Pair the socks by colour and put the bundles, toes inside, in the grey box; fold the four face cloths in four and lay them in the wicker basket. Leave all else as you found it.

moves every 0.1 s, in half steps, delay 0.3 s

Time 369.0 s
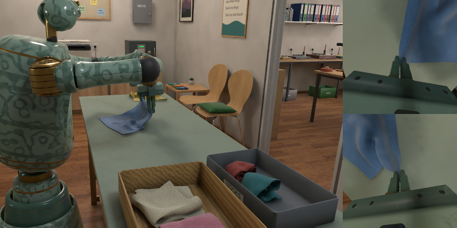C516 R479588589512599504595488530006e478529515 L461588650512599504405512473006e391549681

R490436495504500489500 L483436493504496489500
R492436497504498489500 L488434495501496489500
R495438497504498489500 L493434498501496489500
R500438500504500489500 L499436498504498489500
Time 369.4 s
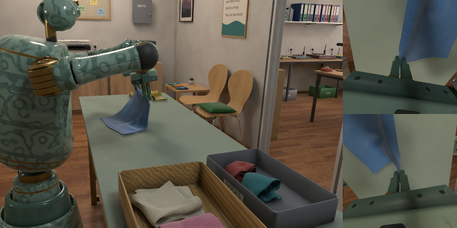C516 R475573588520598507593478530006e476518513 L456573648521598507407522471006e387541683

R504436502502500487500 L503436500504500489500
R507434502502500487500 L507434502504500489500
R508436503504500489500 L510436502504500489500
R510440502504500489500 L511440504504500489500
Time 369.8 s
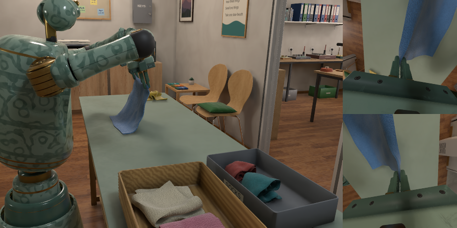C516 R475559588529595510590469530006e473508511 L456559648529595509410530470006e386534684

R511446504504500489500 L511446504504500489500
R512454505503500492500 L512454505503500492500
R515460505502500493500 L515460505503500495500
R519464507502500493500 L520464504503500495500e517490493
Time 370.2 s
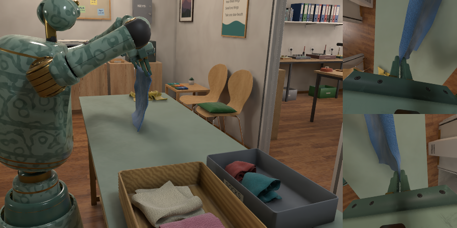C516 R478546589537592512588461529006e470501511 L458546649537592512412539471006e387529683

R522466507 L521466506503500495500e522494491
R525470507502500496500 L524470509502500496500e517492493
R528474507502500496500 L526472509502500496500e519492491
R529476509502500496500 L529476509502500496500
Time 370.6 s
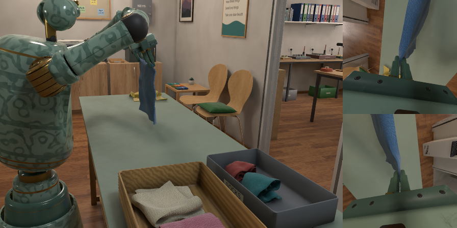C516 R482538590540591513586458528006e468498512 L462538650540591514414542472006e391526681

R528482510502500496500 L529482509502500496500
R518490505 L518490505
hold
L499498498
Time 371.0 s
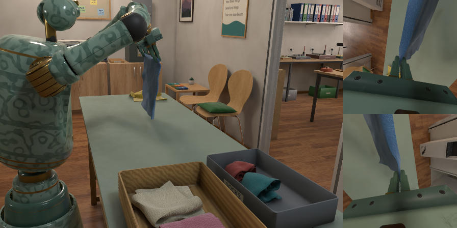C516 R488533592542589514585455528006e468498514 L469533652542590514415545472006e396524679

R497498500
hold
hold
hold
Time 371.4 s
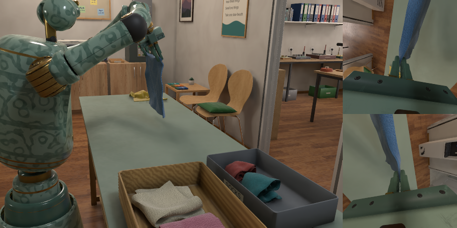C516 R489533593543589514585455528006e468498514 L469533653543589514415545472006e396524679

hold
hold
hold
hold
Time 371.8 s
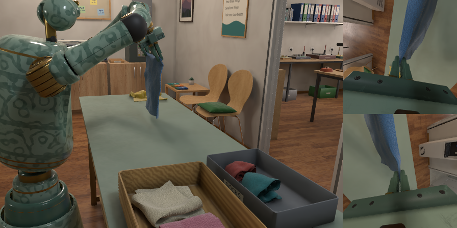C516 R489533593543589514585455528006e468498514 L469533653543589514415545472006e396524679

hold
hold
hold
hold
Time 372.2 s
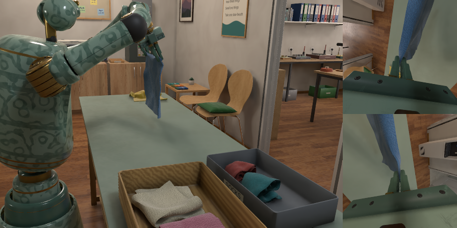C516 R489533593543589514585455528006e468498514 L469533653543589514415545472006e396524679

R522510507 L519510507
R543520516 L542520514
R547526517 L549526516
R537524512502500499500 L537522512
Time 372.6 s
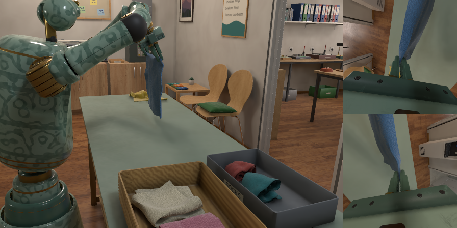C516 R491533593543589514585455528006e468499514 L471533653543589514415545472006e397525678

R526520509 L526520509
R518520505 L518520505
R514524504 L514524504
R507522502 L507524502
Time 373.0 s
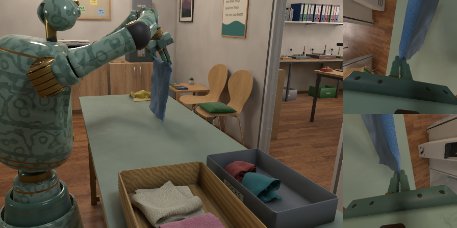C516 R499539596543589514585455528006e470505518 L480539656542589514415545472006e403530676

R495522497500500500500 L495522497500500500500
R483524493500500503500 L483524493498500501500
R474524491498500504500 L475524493500500503500
R468524488498500504500 L468524491498500504500
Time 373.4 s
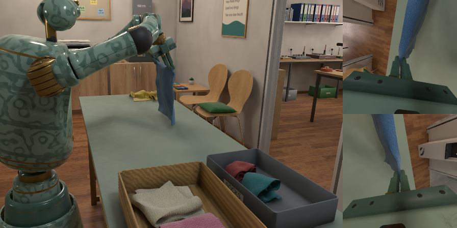C516 R501544597543589514585455528006e472508518 L481545657542589514415545472006e403534676

R464524486498500504500 L463524488498500504500
R463524488498500504500 L461524486498500504500
R464522489498500504500 L465524488498500504500
R467522489498500504500 L467522489498500507500
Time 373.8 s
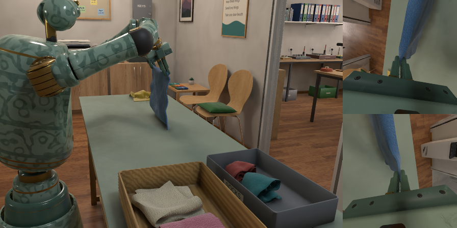C516 R495550595540591513586458529006e473509515 L475550655540591513414542472006e398536679

R468522488498500507500 L468522488498500507500
R468522488498500507500 L470520490497500505500
R468522488498500507500 L470522490497500505500
R468520488497500505500 L468522491498500507500
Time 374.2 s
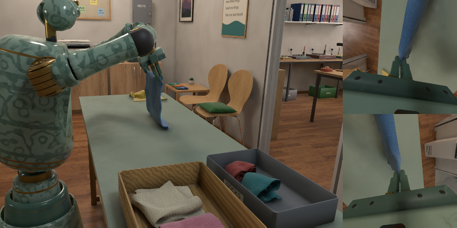C516 R487555592537592512587461529006e474510513 L468555652537592512412539471006e393537681

R468520488497500505500e503506497 L468520488498500507500
R467520489498500507500e504510499 L468520488498500507500
R467520489498500507500 L468522488498500507500
R470520490498500507500 L468522491498500507500
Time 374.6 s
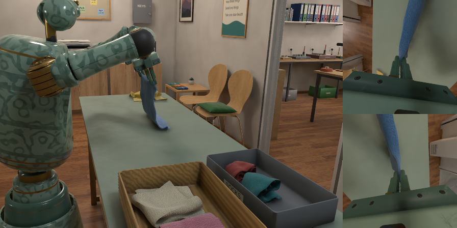C516 R481560590533594511589465530006e474510512 L461560650533594511411535471006e389537683

R470522490498500507500 L468520491498500507500
R468522488498500507500 L470522490498500507500
R468522488497500508500 L470522490498500507500
R470522490497500508500 L468522488497500508500
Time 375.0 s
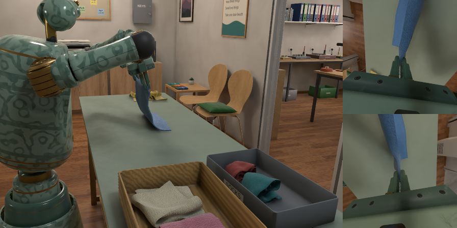C516 R474565588528595510591470530006e475512512 L454565648528595510409530470006e385538684

R470522490497500508500 L468522488497500508500
R468522488497500508500 L470522490497500508500
R468522488497500508500 L470522490497500508500
R470522490498500507500 L470524490498500507500
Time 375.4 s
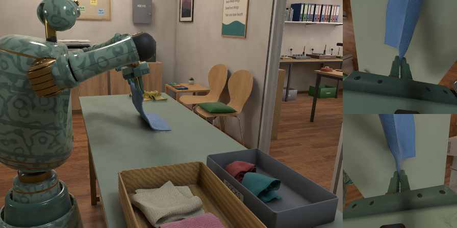C516 R467570586523597508592476530006e475513512 L447571646523597508408524470006e381539685

R471524491498500507500 L470524490498500507500
R472526490497500508500 L472524490497500508500
R474526491497500508500 L474526491497500508500
R474526491498500507500 L475528493498500507500
